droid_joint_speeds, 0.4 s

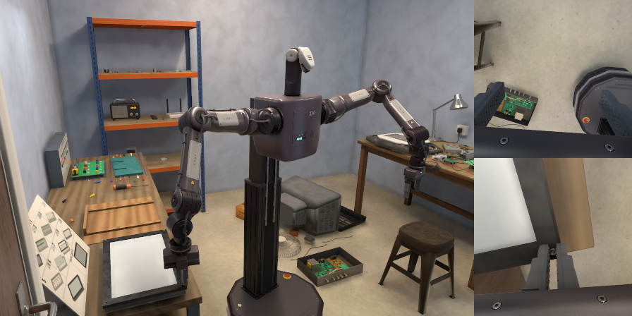R joints 16 101 -74 77 -34 21 107, 204 -682 811, 1 0 -100, 46 89 0, 8. L joints -49 122 13 95 -48 16 119, 439 455 897, 0 0 -100, 0 -100 0, 110. Torso joints 764. Base. Camera 1034 -1161 1525, -73 62 -29, 65 76 0

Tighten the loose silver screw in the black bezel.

[-0.12, 0.00, 0.09, 0.00, 0.01, 0.00, -0.68, 0.79, 0.00, 0.00, 0.00, 0.00, 0.00, 0.00, 0.00, 0.00, 0.000, 0.000, 0.000, 0.000]
